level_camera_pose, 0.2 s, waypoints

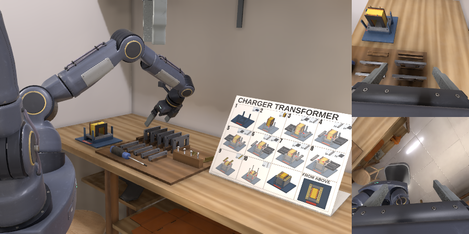R -39 12 614, 0 100 0, 20 0 -98, 110. L -66 382 1429, -48 76 43, 67 0 74, 110. Base. Camera 493, 1 25 97, 100 -3 0
R490503404500600500520500402110 L483596607452576543567500574110 B500500500

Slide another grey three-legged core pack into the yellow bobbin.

R490503403 L481599609452577543567500574110
